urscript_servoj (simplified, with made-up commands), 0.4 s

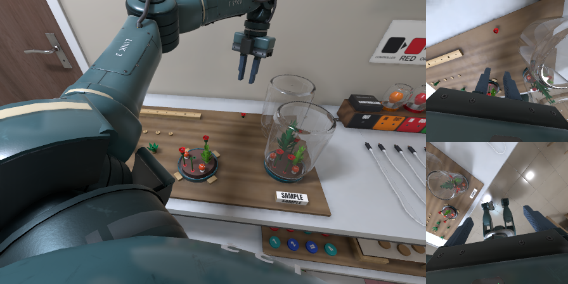R joints 154 13 -126 72 -28 100 -136, 408 -85 1274, 0 0 -100, 0 -100 0, 110. L joints 110 42 -112 52 -72 100 16, 552 399 1034, -13 -1 -99, 14 -99 0, 29. Torso joints 364. Base. Head 47 44. Camera 85 60 1296, 49 52 -70, 73 -69 0
right: servoj([2.6951, 0.2242, -2.1938, 1.2637, -0.4954, 1.7525, -2.3671])
right: rq_move(0)
left: servoj([1.9280, 0.7350, -1.9492, 0.9114, -1.2514, 1.7522, 0.2794])
left: rq_move(187)
set_torso([0.364])
set_base([0.000, 0.000, 0.0000])
set_head([0.8161, 0.7701])

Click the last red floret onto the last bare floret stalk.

left: servoj([1.8569, 0.6787, -1.9463, 0.7364, -1.2135, 1.7409, 0.4768])
